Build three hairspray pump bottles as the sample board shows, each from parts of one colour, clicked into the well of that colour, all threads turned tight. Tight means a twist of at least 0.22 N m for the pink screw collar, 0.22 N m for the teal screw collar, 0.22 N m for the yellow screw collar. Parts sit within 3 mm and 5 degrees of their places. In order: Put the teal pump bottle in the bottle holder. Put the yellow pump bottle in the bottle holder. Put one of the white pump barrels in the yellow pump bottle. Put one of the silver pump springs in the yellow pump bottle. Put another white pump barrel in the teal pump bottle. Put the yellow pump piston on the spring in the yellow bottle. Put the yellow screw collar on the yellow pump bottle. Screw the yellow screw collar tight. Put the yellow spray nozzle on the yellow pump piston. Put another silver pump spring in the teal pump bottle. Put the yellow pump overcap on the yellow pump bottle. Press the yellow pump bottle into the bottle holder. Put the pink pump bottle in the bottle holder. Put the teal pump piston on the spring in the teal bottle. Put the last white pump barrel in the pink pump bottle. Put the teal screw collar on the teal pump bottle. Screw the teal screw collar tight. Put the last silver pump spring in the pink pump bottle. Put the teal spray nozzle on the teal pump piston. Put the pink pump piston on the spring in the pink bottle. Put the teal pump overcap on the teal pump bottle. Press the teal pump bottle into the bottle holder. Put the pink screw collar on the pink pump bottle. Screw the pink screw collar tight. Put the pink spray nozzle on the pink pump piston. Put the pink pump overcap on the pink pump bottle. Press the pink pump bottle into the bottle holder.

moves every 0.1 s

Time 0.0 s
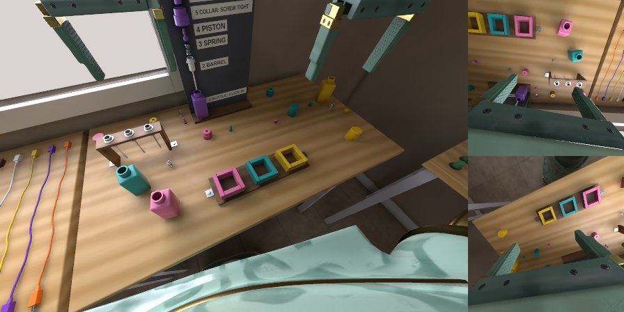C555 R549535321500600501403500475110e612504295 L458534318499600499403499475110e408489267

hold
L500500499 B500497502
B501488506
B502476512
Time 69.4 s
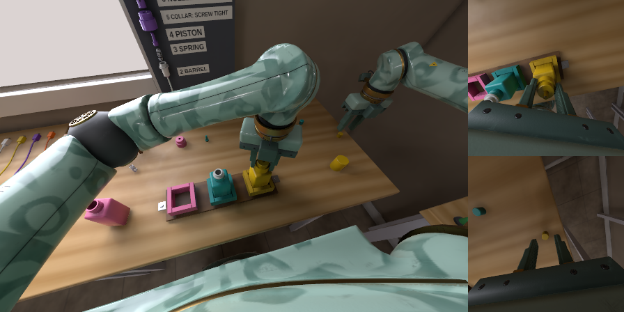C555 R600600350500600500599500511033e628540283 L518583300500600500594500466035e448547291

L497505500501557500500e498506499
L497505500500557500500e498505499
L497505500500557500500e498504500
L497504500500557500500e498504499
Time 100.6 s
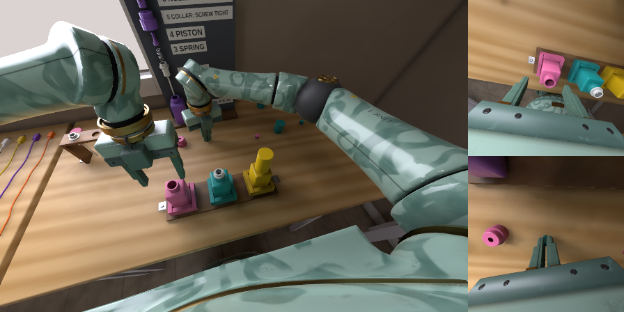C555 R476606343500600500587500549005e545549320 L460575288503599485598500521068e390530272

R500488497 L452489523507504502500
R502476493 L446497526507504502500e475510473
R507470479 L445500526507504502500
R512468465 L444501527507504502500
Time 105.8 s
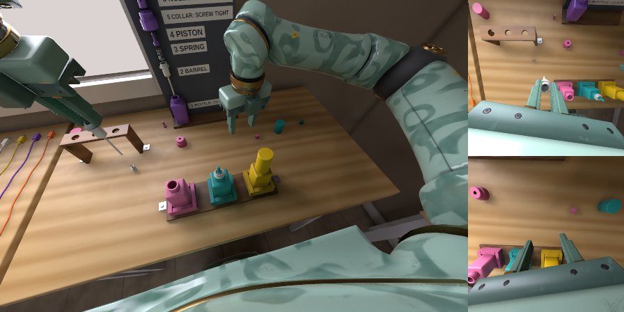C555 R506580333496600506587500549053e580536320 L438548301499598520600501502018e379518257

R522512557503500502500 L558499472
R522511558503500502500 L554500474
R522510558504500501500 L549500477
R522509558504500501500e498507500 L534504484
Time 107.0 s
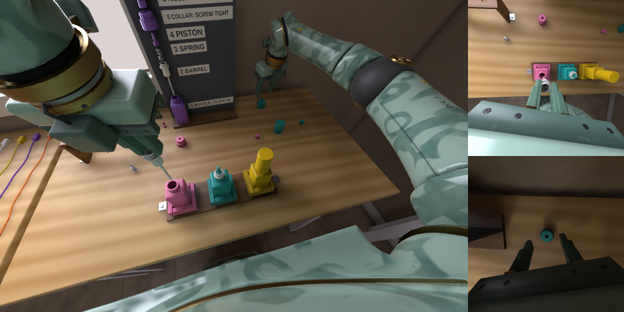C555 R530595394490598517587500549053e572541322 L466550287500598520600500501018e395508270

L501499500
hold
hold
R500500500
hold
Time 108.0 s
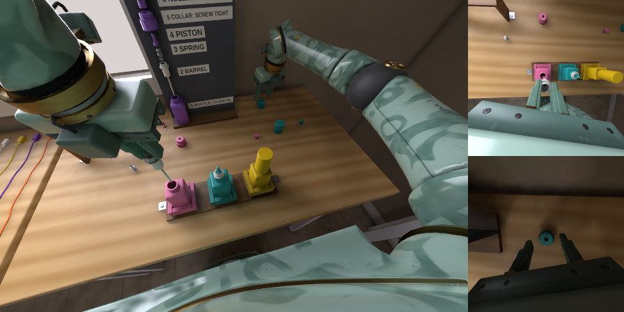C555 R530599394490598517587500549053e571543322 L465553287500598520600500501018e394511270

R499518500 L498527500
R501516499 L500532500
R501512500 L500535499
R500507500 L500533499
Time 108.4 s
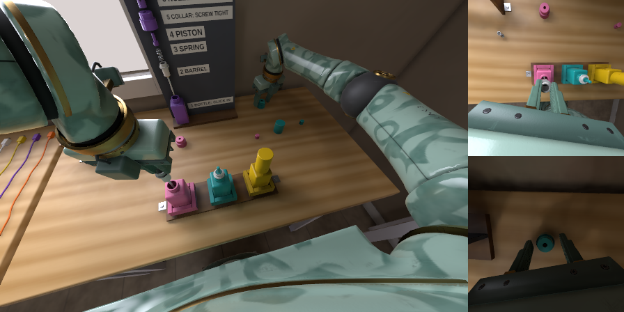C555 R530606395490598517587500549053e570547321 L464567287500598520600500501018e393522273

R499504499500501500460 L500530499
R500501499500501500460 L500523499
R500500500500500500460 L500516499500500500505
R500500500500500500490 L500510500
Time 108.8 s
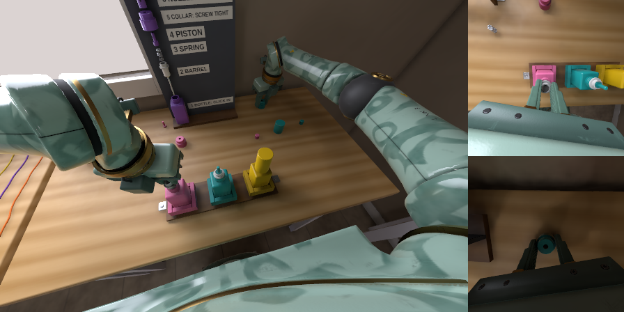C555 R530607395491598517587500548034e569548321 L464578287500598520600500501018e392531274

R500500500500500500490 L500504500500500501518
R500500499500500500490 L500502499
R500498499 L499502500500500500500
R500488497
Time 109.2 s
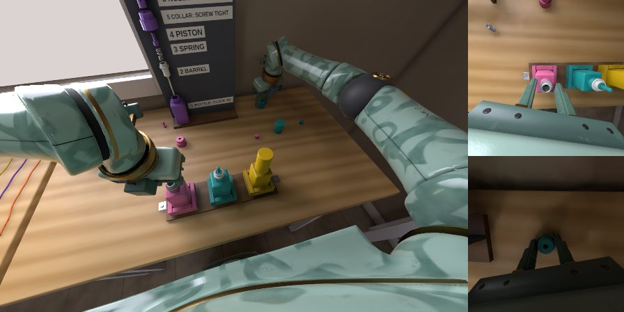C555 R530607394491598517587500548034e570548321 L464579287500598520600500501036e392532274

R498476493
R494471479
R489472464 L501497499
R486472453 L499489500499500500500
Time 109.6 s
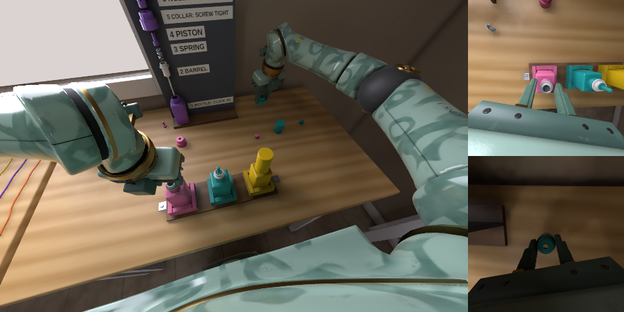C555 R527596386491598518588500548034e579543320 L464579287500598520600500501036e392532274

R484471449 L496481501e497489497
R484471448 L485484507498500500500
R483471448 L473492514497500500500
R482471448 L462501521496500500500
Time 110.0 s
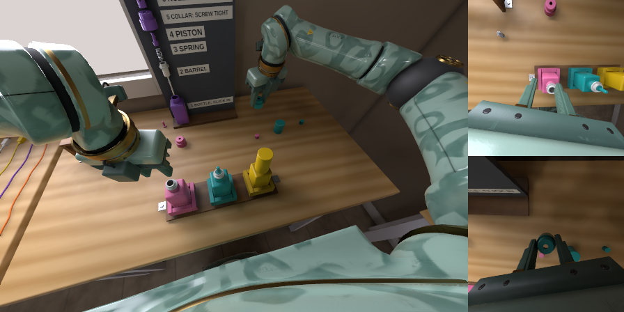C555 R520584364490598518588500548034e588538318 L458573291500599517600500501036e387530269

R483471448499499499500 L455508525495500501495
R484472447 L453516525494500501500
R483474446 L454522524495500501500
R482477445 L455527524495500501500
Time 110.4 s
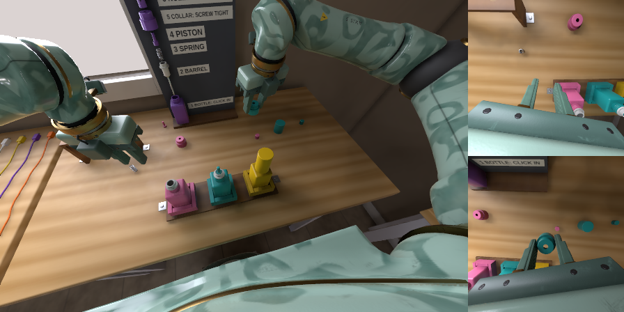C555 R513572341490598518587500549034e588532318 L439579301500600508600500501031e379539259

R481481444e482494506 L457529523495500501500
R482487444e478497507 L464528519496500501500
R481491442 L472527515497500500500
R481494441 L484525508498500500500
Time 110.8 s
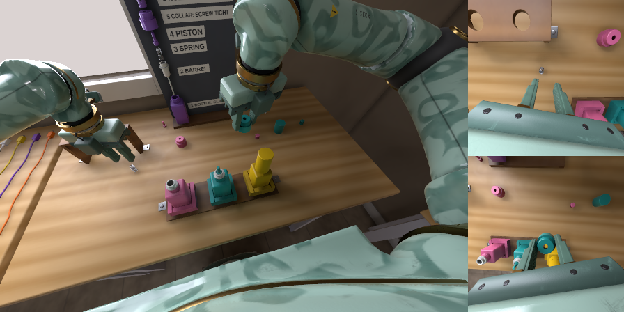C555 R505565317490598518587500549034e579529320 L423591310501600501600499500031e377547254

R481497442 L495523502
R482499445 L500514500
R484501451
R488504466
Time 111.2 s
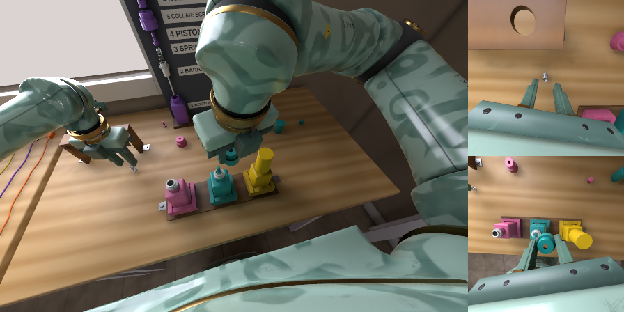C555 R497565294490598518587500549034e562528323 L422597311500600500600500500031e378551253

R493506481
R497505492500500500500
hold
hold
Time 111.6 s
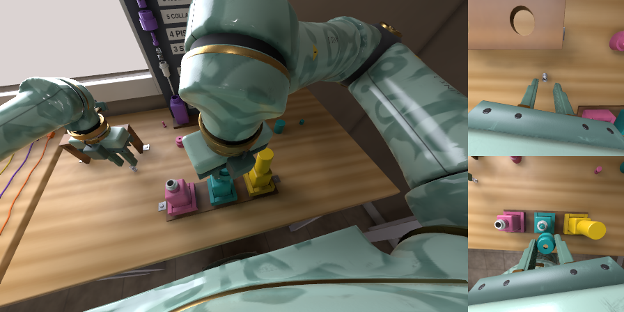C555 R495567289490598518587500549034e556529323 L422597311500600500600500500031e378551253

R500499499
hold
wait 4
R494501508
R487503515
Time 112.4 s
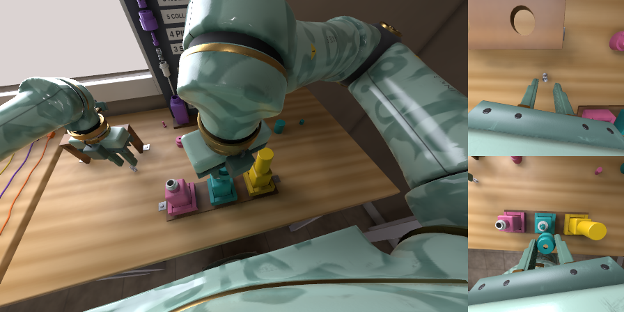C555 R494567290490598518587500549034e556529323 L422597311500600500600500500031e377551254

R488504513
R493505508
R497509503
R500513500
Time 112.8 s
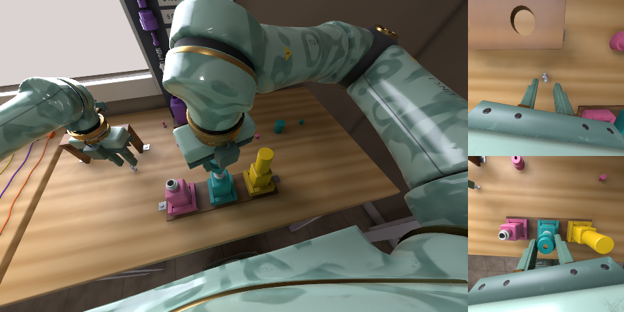C555 R491570294490598518587500549034e556530323 L422597311500600500600500500031e378551254

R500517499
R500518500e501517500
R500515500e501514500
R501511499
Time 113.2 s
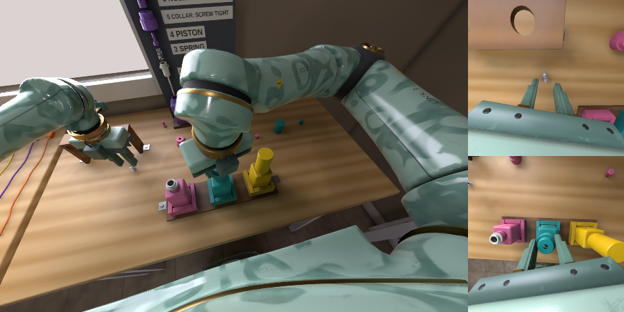C555 R491577294490598518587500549034e556536323 L422597311500600500600500500031e378551253

R501507499
R500505499
hold
R500500500500500500513
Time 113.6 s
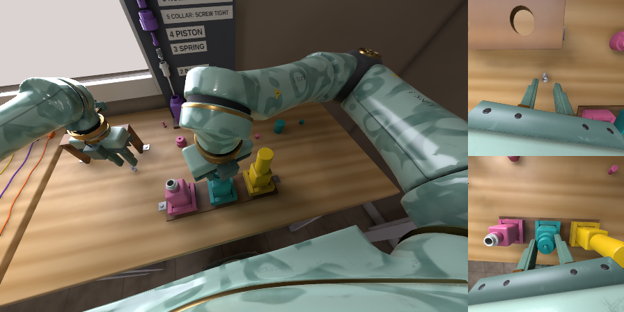C555 R491580294490598517587500549035e557538323 L422597311500600500600500500031e377551253

hold
hold
hold
R500500499500498500500
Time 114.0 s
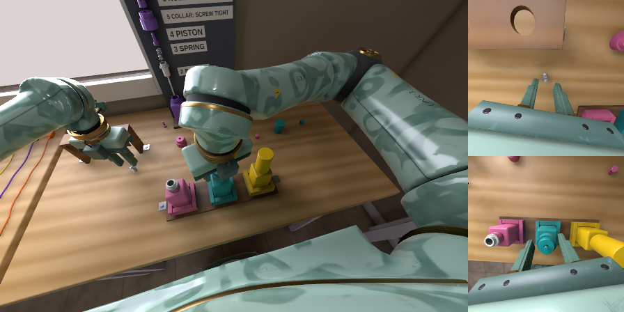C555 R491580294490598518587500549047e557538323 L422597311500600500600500500031e378551253

R500500499499487500500
R500500499499475499500
R501500500499469499500
R501499500499469499500
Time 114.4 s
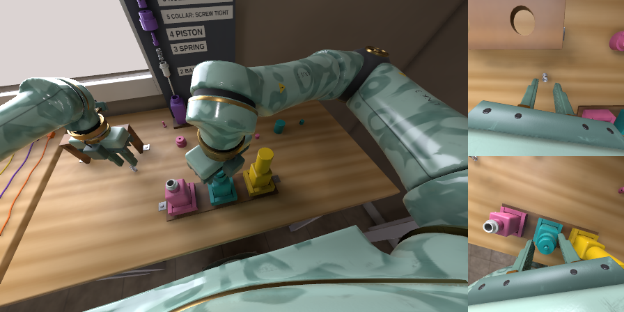C555 R491580294487598513568500574047e560537323 L422597311500600500600500500031e378551253

R500499499499469499500
R500499499499469499500
R500500499499469499500
R500500500499469499500
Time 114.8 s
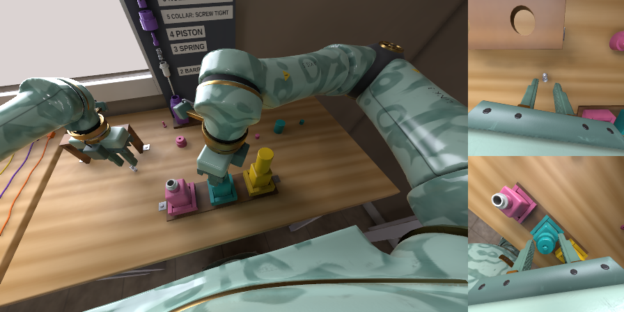C555 R491580294485599505527500596047e564535323 L422597311500600500600500500031e378551253

R500499500499468498500e503497500
R500499499500468498500
R500500499500469499500
R500500499500469499500
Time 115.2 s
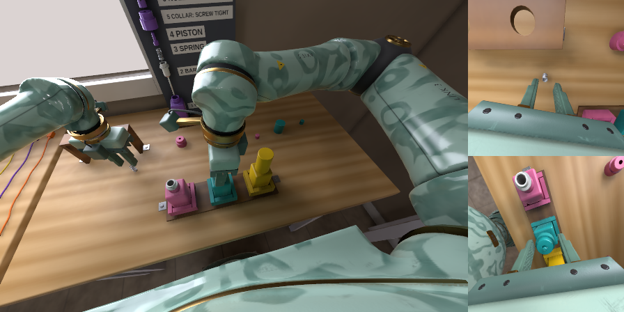C555 R491580294487599497479500598047e565533323 L422597311500600500600500500031e378551253

R501499500500469499500
R500499499501468499500
R500499499501468499500
R500500499501469499500
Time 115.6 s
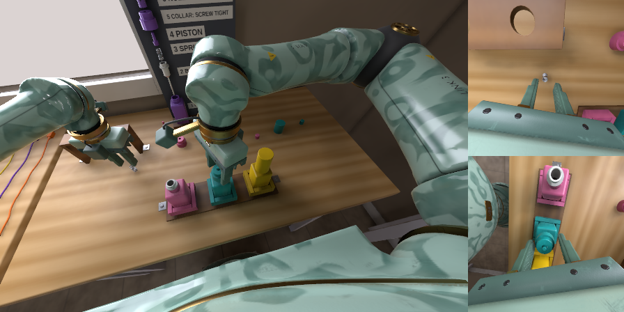C555 R491580294491599493436500577047e564529323 L422597311500600500600500500031e378551253

R500500500501469499500
R500500500501469499500
R500499499501469500500
R501499499501468500500
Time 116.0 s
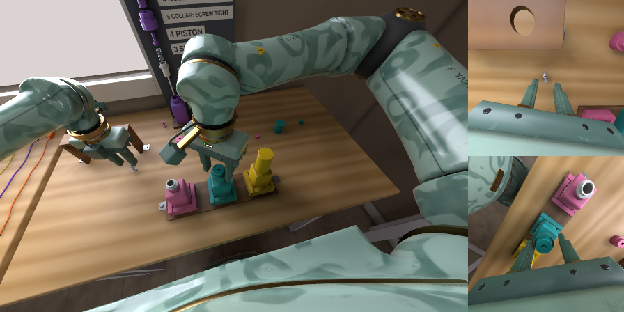C555 R491580294496600491408500539047e561524322 L422597311500600500600500500031e378551253

R501499499502469500500
R500500499502469500500
R500500499501469500500
R500500500501469500500
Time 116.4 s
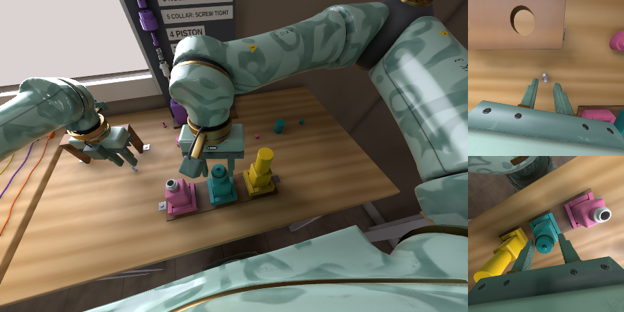C555 R491580294500600493400500493047e559520322 L422597311500600500600500500031e378551254

R500499500502468500500
R501499499502468501500
R501500499501469501500
R500500499501469501500e498496499
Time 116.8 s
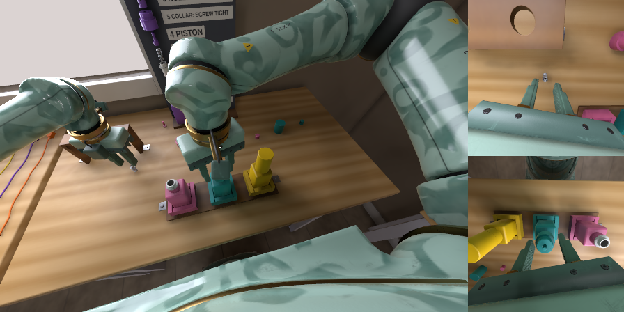C555 R491580294502600496415500447047e557516321 L422597311500600500600500500031e378551254

R500500499501469501500
R500499499501469501500
R500499500501469501500
R500500500501469502500
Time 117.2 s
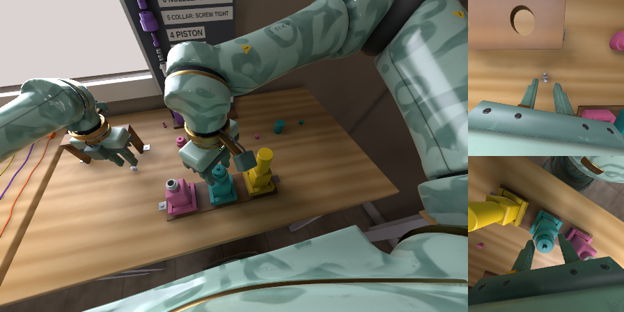C555 R491581294502600499449500414047e557514320 L422598311500600500600500500031e378551254

R501500499501469502500
R501499499500471501500
R500499499500482501500
hold
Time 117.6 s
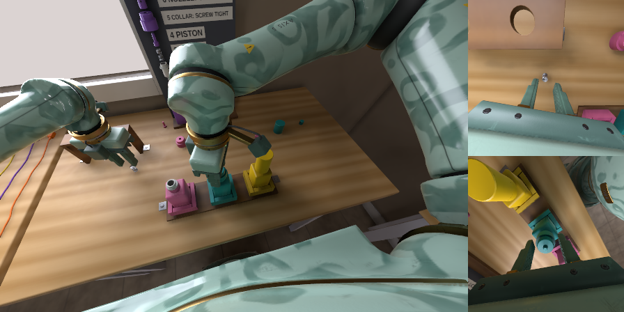C555 R491581294500600500486500401047e557512320 L422598311500600500600500500031e378551254

R500500500500499500500
hold
hold
R502500500e501497499
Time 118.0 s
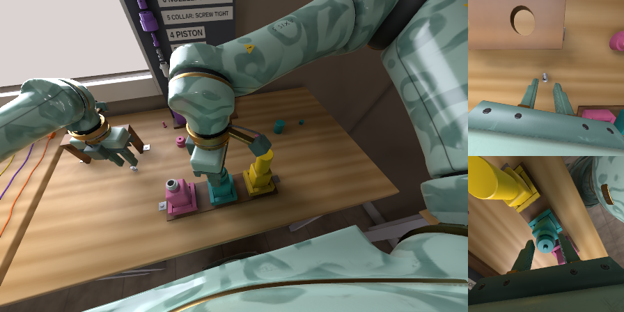C555 R491581294500600500487500401047e557512320 L422598311500600500600500500031e378551254

R503500500e503495499
hold
hold
hold
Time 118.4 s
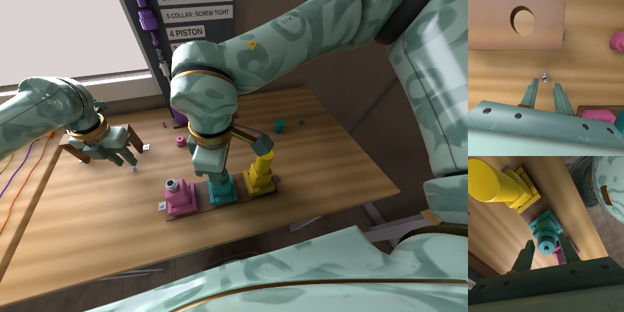C555 R492580294500600500487500401047e558510319 L422597311500600500600500500031e378551253

R500499499
R500499499500500500460
R500500500500500500460
R500500500500500500465
hold
